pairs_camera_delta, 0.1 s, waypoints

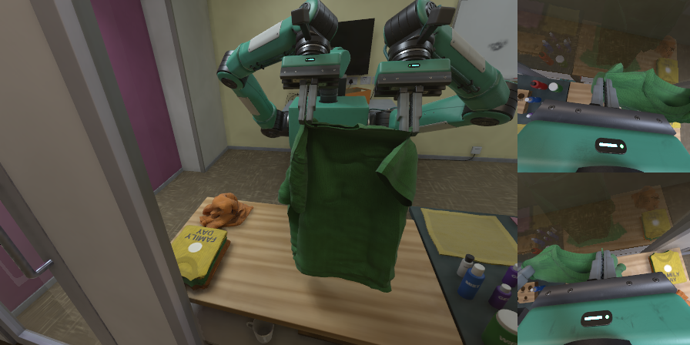R 90 -106 464, -13 97 -20, -96 -7 28, 3. L 262 -77 424, -14 97 -20, -95 -8 29, 4. Base. Camera 1458, -7 -88 -48

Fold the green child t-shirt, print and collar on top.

R: position x=-28 y=+22 z=-18 rotation rx=-0.1 ry=+0.0 rz=+0.1 grip=-3 | L: position x=-27 y=+21 z=-20 rotation rx=-0.2 ry=-0.3 rz=+0.1 grip=-4 | base forward=+0 left=+0 turn_left=+0.0
